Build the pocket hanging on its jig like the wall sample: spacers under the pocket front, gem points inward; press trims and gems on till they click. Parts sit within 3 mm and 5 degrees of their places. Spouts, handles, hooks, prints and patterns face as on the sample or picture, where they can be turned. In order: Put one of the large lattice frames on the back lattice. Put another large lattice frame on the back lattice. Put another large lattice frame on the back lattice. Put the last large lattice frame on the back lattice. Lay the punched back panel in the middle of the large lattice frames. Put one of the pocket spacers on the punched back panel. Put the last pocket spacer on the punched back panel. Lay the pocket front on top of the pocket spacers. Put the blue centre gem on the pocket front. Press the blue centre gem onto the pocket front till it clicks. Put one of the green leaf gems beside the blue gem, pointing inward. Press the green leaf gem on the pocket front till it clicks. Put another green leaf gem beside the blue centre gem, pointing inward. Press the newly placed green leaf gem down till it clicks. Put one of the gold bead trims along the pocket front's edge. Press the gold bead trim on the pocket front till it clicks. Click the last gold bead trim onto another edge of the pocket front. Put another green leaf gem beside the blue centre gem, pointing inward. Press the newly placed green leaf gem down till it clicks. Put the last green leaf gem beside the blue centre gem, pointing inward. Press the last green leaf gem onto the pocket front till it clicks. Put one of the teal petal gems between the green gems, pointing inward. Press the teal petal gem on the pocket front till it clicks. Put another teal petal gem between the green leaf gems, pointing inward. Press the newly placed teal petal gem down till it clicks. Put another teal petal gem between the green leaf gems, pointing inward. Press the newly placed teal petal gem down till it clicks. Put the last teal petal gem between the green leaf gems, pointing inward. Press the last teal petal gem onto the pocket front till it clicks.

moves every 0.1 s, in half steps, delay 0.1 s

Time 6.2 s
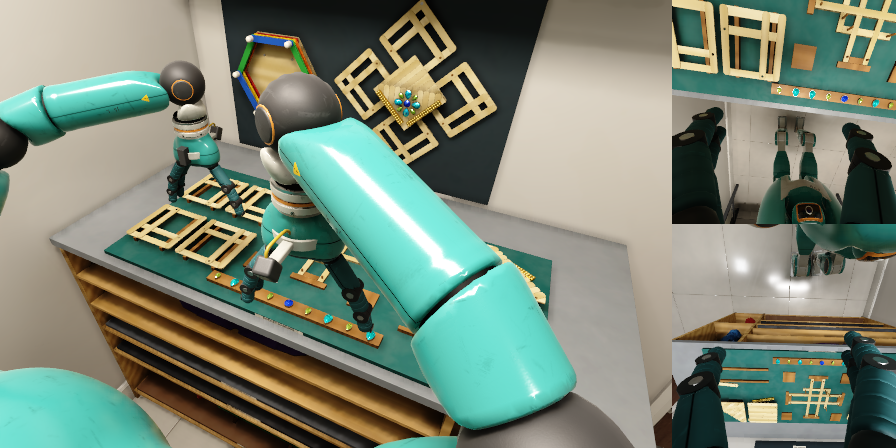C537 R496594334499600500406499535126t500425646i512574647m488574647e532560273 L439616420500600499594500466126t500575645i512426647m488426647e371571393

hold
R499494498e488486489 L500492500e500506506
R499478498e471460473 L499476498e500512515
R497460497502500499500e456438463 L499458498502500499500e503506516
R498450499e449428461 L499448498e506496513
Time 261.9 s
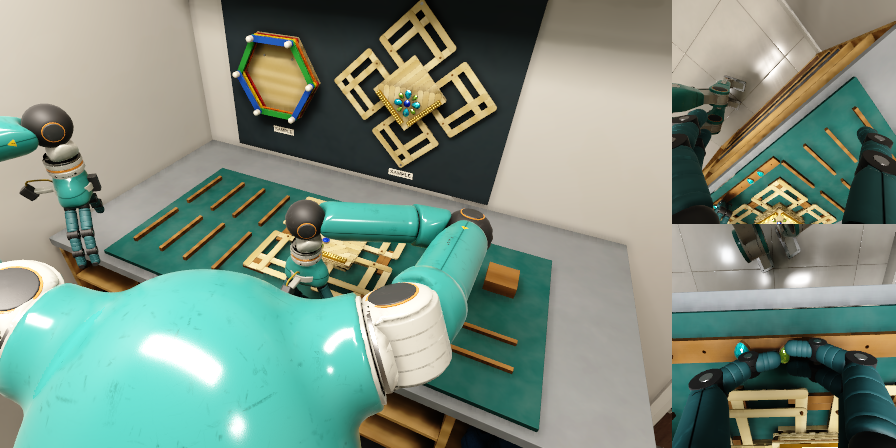C537 R490667396500600500409501541004t500488630i512509631m488510631e565617399 L382631410500600500468500595126t500588638i512414639m488413639e333576354

R514460556500558500500
R523484587500574500500
R526496599500582500500
R529500600500586500500
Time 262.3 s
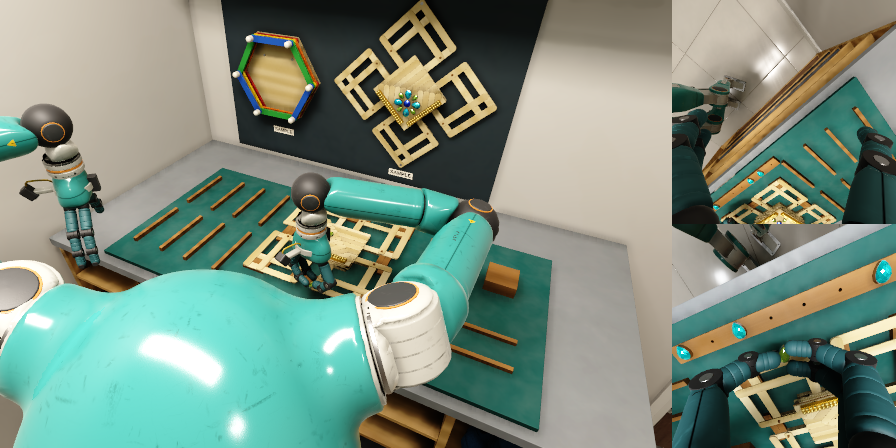C537 R493659407501600499433501574004t500488630i512509631m488510631e567612399 L382631410500600500468500595126t500588638i512414639m488413639e333576354

R527500600502586499500
R527500600501584497500
R528498602500578500500
R527500600502570499500
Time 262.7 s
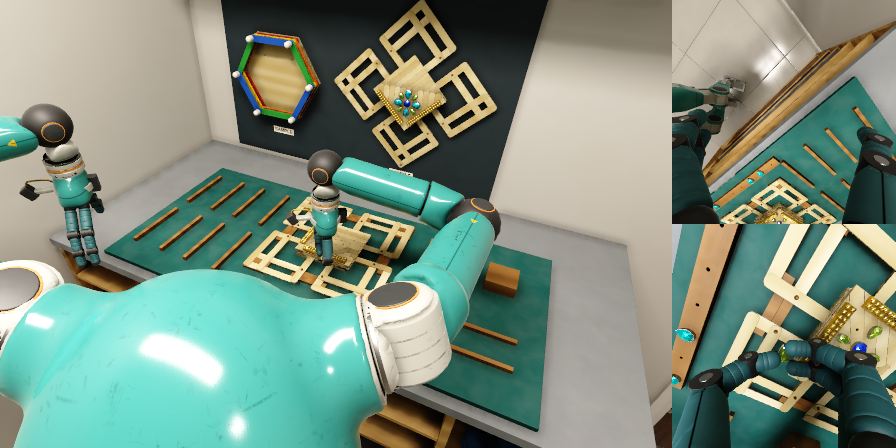C537 R499660429501600499491502600004t500488630i512509631m488510631e566611399 L382631410500600500468500595126t500588638i512414639m488413639e333576354

R523510582502552499500e479494512
R516522559502532499500
R510524533502516499500
R503524512
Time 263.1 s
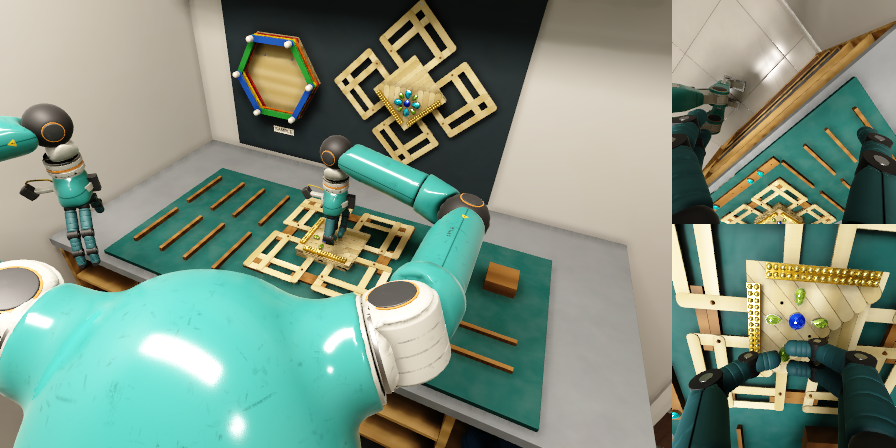C537 R504662446501600498531501595004t500488630i512509631m488510631e562611401 L382631410500600500468500595126t500588638i512414639m488413639e333576354

R499514503
hold
R500500500
hold
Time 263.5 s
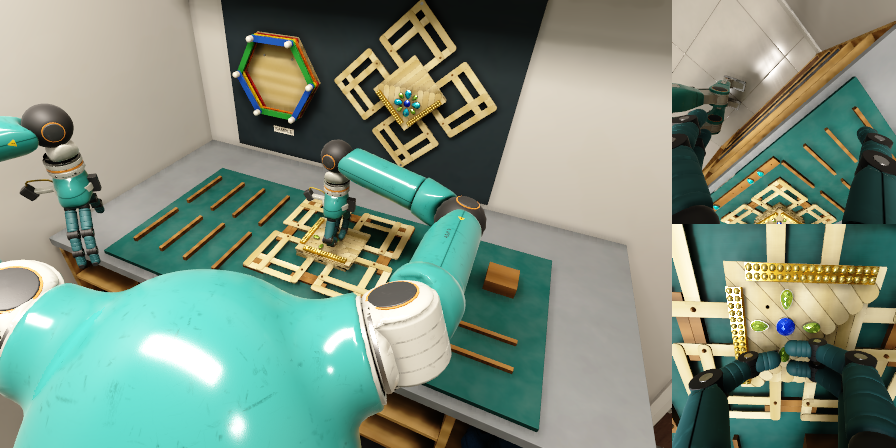C537 R504665448502600498533501594004t500488630i512509631m488510631e561612401 L382631410500600500468500595126t500588638i512414639m488413639e333576354

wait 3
R502500499
R504502498501502502500
R502504499
hold
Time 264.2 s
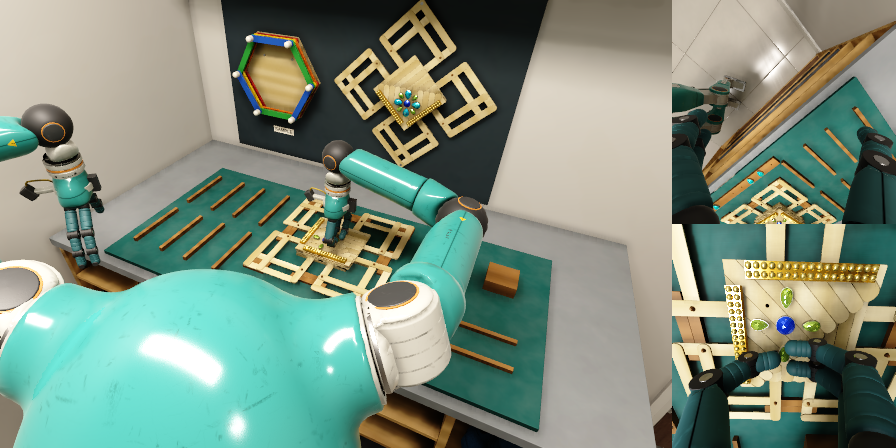C537 R505665448501600499534501594004t500488630i512509631m488510631e562612401 L382631410500600500468500595126t500588638i512414639m488413639e333576354

R500504500
hold
R500502500
R500500500
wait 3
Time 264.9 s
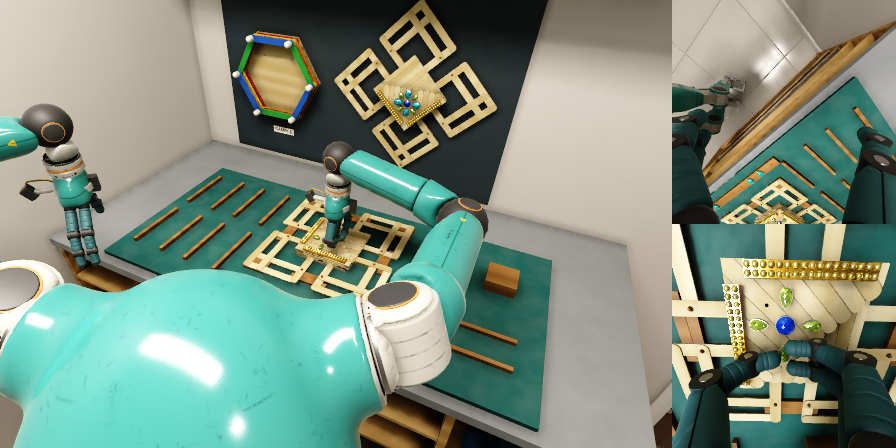C537 R505666448501600499534501594004t500488630i512509631m488510631e562613401 L382631410500600500468500595126t500588638i512414639m488413639e333576354

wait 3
R500498500
hold
R501498502502502499500
R499502503
R499502503500502500500
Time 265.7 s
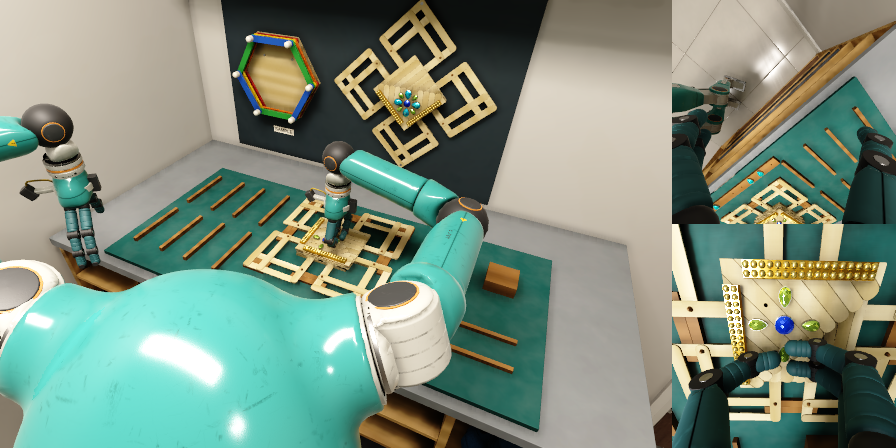C537 R505666448501600500535500594004t500488630i512509631m488510631e562613401 L382631410500600500468500595126t500588638i512414639m488413639e333576354

R500502500
R500502500
R500504500
hold
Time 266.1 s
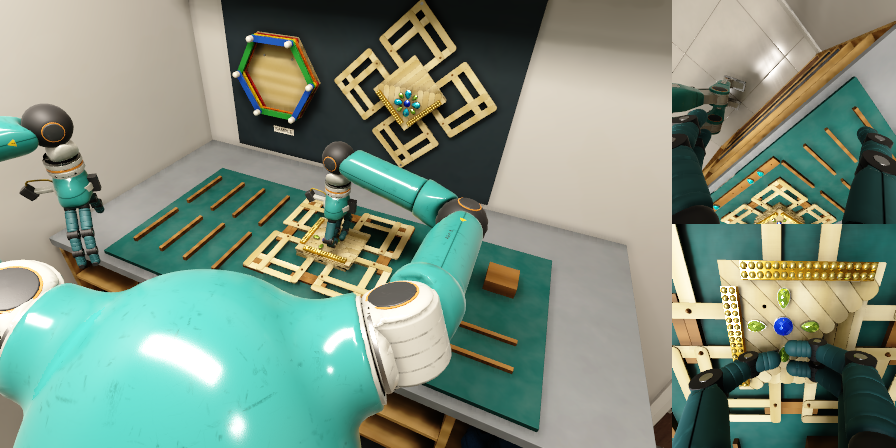C537 R505666448501600499535500594004t500488630i512509631m488510631e562613401 L382631410500600500468500595126t500588638i512414639m488413639e333576354

R500500500
hold
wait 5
R500498500
R500496500
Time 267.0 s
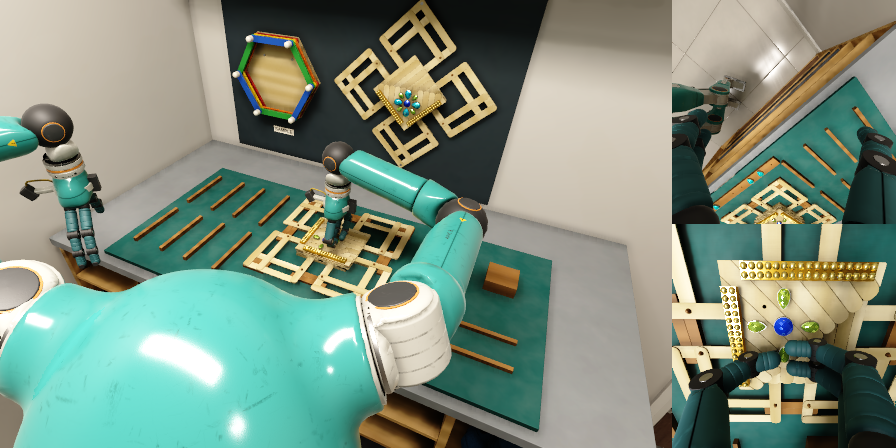C537 R505666448501600499535500594004t500488630i512509631m488510631e562613401 L382631410500600500468500595126t500588638i512414639m488413639e333576354

R498498501501502502500
hold
R500502500500502500500
hold
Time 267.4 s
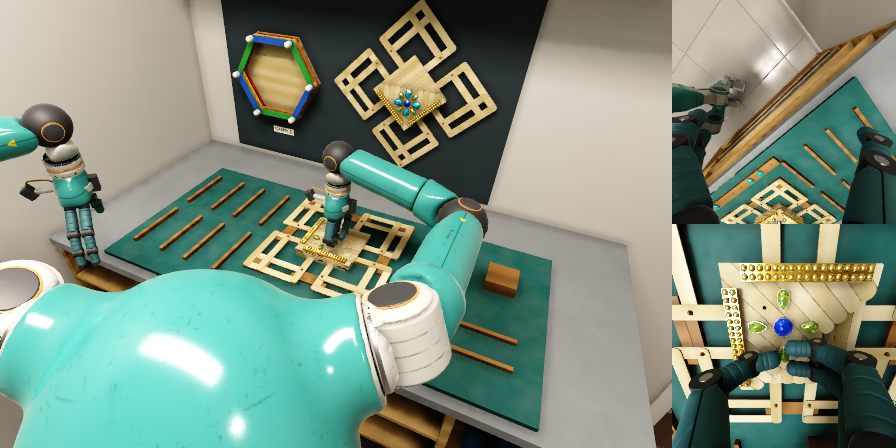C537 R505666448500600500536500593004t500488630i512509631m488510631e562613401 L382631410500600500468500595126t500588638i512414639m488413639e333576354

R498502501
R498504501
R500504500
R502504499
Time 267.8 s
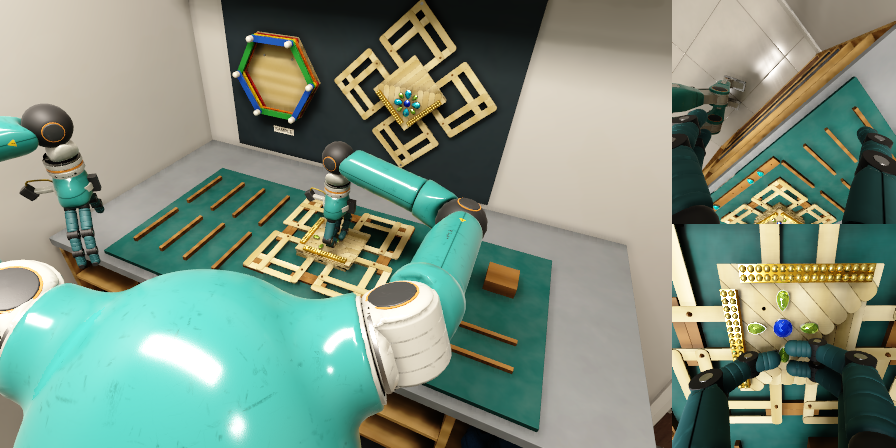C537 R504666448501600500537500593004t500488630i512509631m488510631e562613401 L382631410500600500468500595126t500588638i512414639m488413639e333576354

R500500500
hold
hold
hold
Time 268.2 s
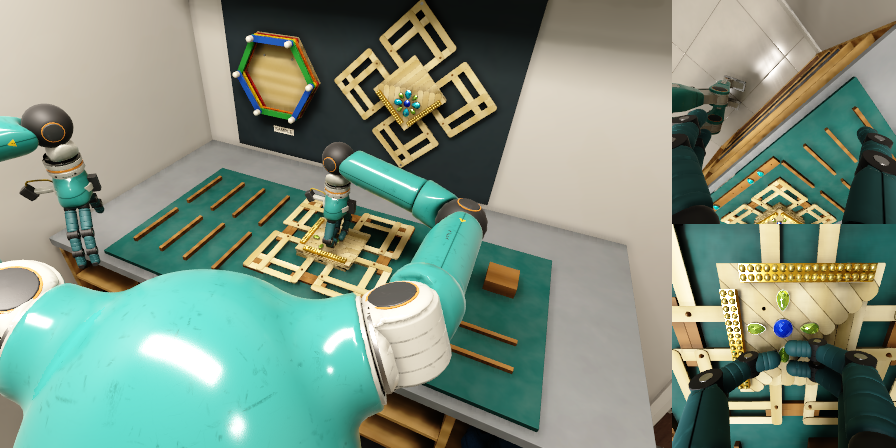C537 R505666448501600500537500593004t500488630i512509631m488510631e562613401 L382631410500600500468500595126t500588638i512414639m488413639e333576354

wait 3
R500498500
hold
R499496498
R500498496497502499500
hold
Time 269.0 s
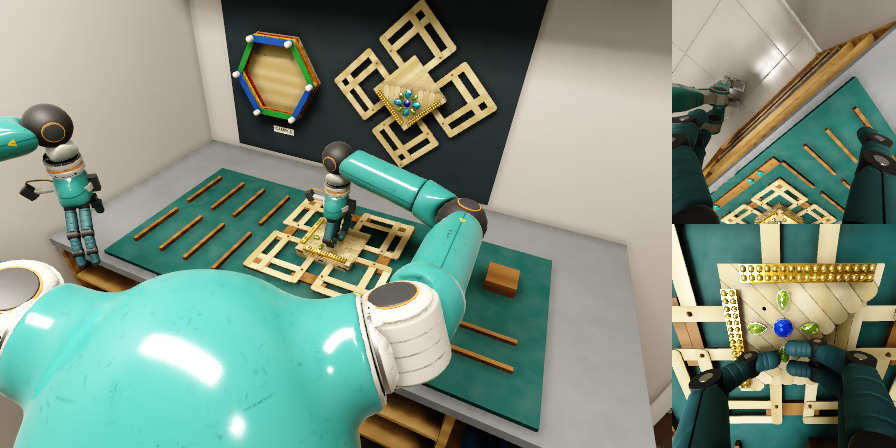C537 R504666448501600500537500593004t500488630i512509631m488510631e562613401 L382631410500600500468500595126t500588638i512414639m488413639e333576354

R500502500
hold
R500504500
hold
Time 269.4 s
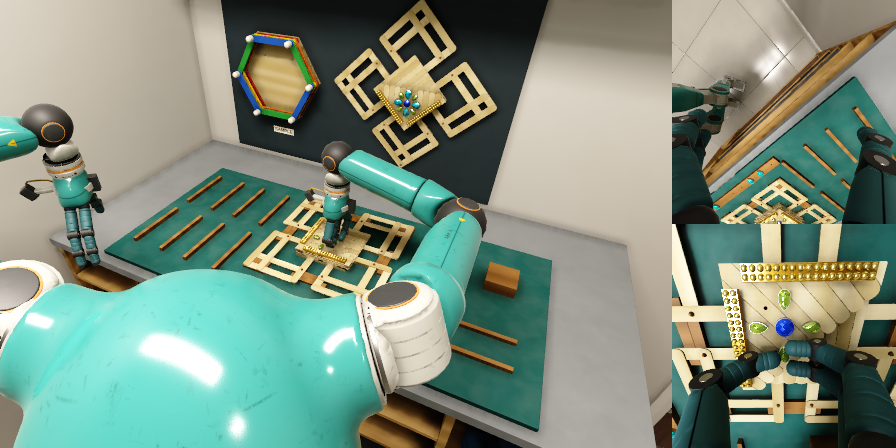C537 R504666448501600498538501593004t500488630i512509631m488510631e562613401 L382631410500600500468500595126t500588638i512414639m488413639e333576354

R500504500
R500504500
R500506500
R500506500
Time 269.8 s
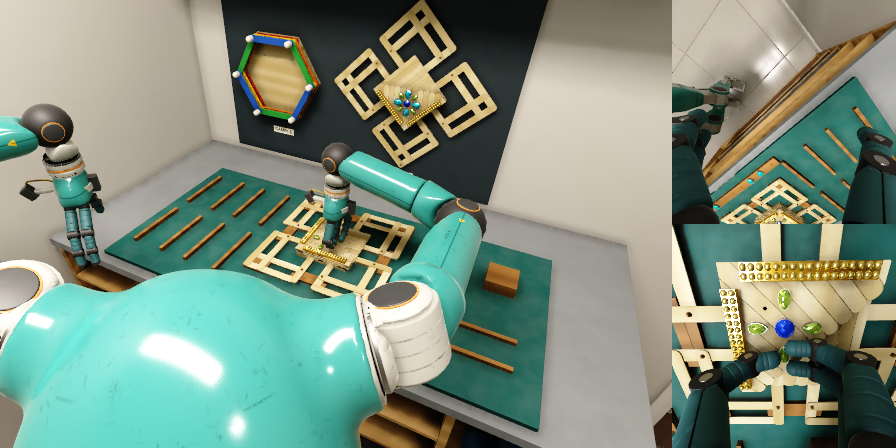C537 R505667448501600498538501593004t500488630i512509631m488510631e562613401 L382631410500600500468500595126t500588638i512414639m488413639e333576354

R500504500
R500502500
R500502500
hold
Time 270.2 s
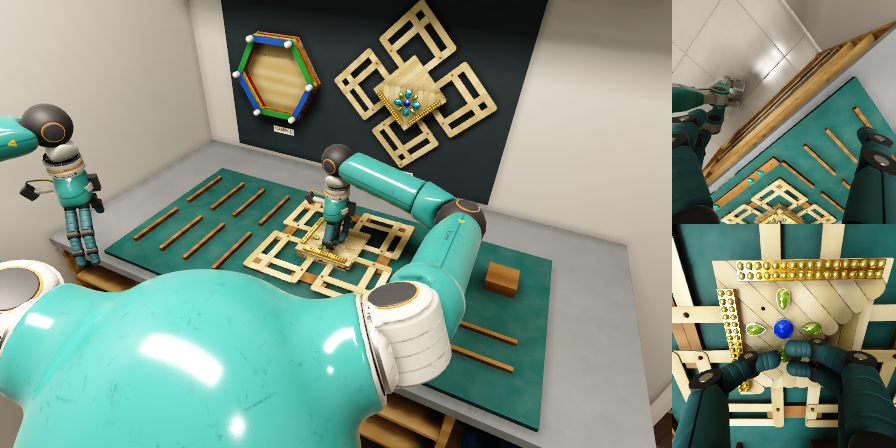C537 R505668448501600498538501593004t500488630i512509631m488510631e562614401 L382631410500600500468500595126t500588638i512414639m488413639e333576354

hold
R500500500500504500500
R500500500500508500500
Rt500501500i500499500m500499500
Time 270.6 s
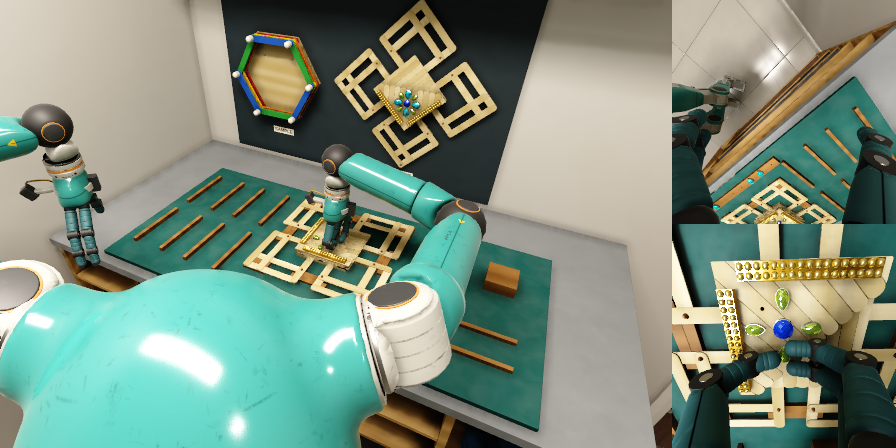C537 R505668448501600498539501592004t500488630i512509631m488510631e562614401 L382631410500600500468500595126t500588638i512414639m488413639e333576354

Rt500499500i500501500m500501500
Rt500497500i500502500m500502500
Rt500496500i500504500m500504500
Ri500505500m500504500
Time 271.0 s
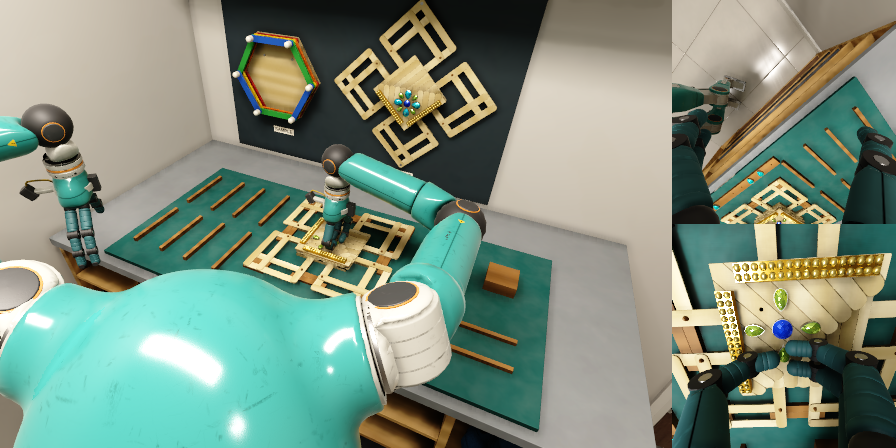C537 R505668448501600498541501591006t500487630i512510631m488511631e562614401 L382631410500600500468500595126t500588638i512414639m488413639e333576354

hold
hold
Rt500500499
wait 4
R500496500
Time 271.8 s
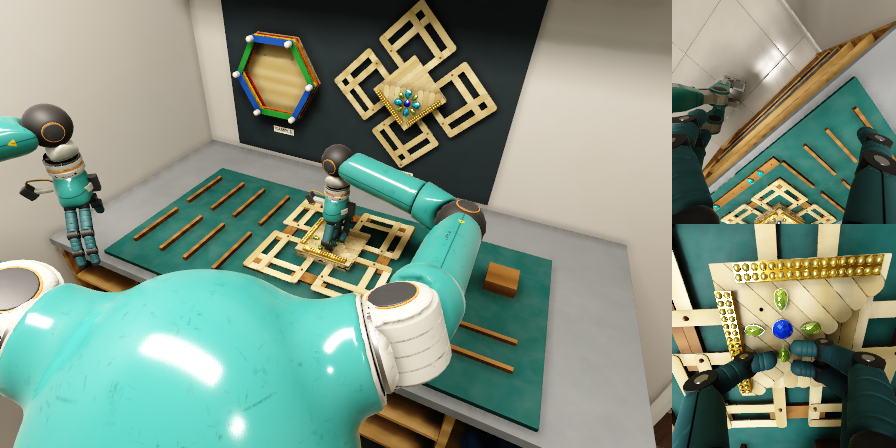C537 R505668448501600498541501591013t500484629i512514631m488514631e562614401 L382631410500600500468500595126t500588638i512414639m488413639e333576354

R500492500i500499499
R501490502504502498500
R502492504505502497500
R503494505507500496500
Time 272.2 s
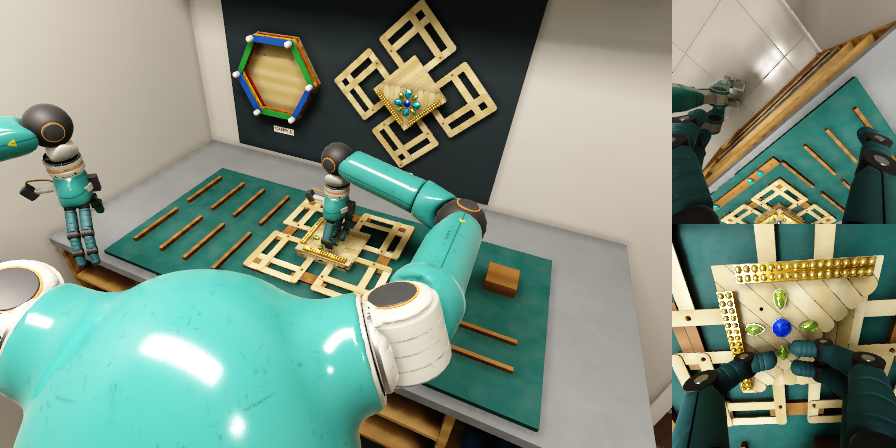C537 R505666448501600500541500591012t500484629i512514631m488514631e562613401 L382631410500600500468500595126t500588638i512414639m488413639e333576354

R504496509509498496500
R504498509510500497500
R504500509510500497500
R504502507509500496500
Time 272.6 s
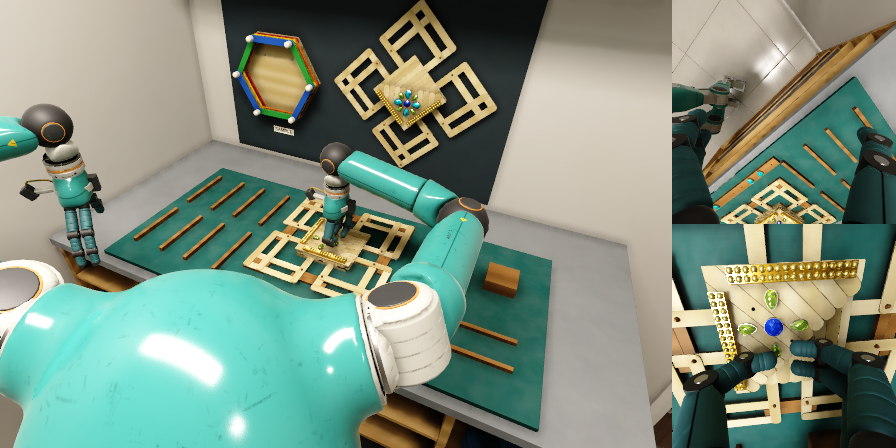C537 R505665450504600506541493591012t500485629i512514630m488514631e562613401 L382631410500600500468500595126t500588638i512414639m488413639e333576354

R504504507509500496500
R503506505
R501510502
R500514500t500500501
